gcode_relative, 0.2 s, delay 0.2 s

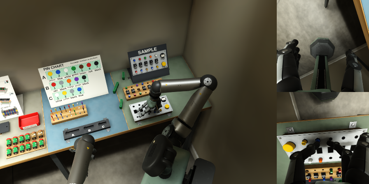R 269 -473 911, 2 1 -100, 76 64 2, 18, tips 0 -18 142, 23 99 132, 0 18 147, -23 100 131. L 483 23 946, 0 0 -100, 0 -100 0, 126, tips 0 76 145, 23 -74 147, 0 -74 147, -23 -74 147. Base. Camera 4 425 2385, 23 -55 -80, -92 -38 0

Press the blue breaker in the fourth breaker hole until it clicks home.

T1 G91 G1 X6.6 Y-4.1 Z21.9 A0.0 B0.0 C0.0 S28.9
T1 M100 (thumb) 0.0 -1.2 0.2
T1 M100 (index) 0.0 1.1 -1.2
T2 G91 G1 X1.1 Y-0.9 Z-0.6
M100 (base) 0.1 0.2 0.1
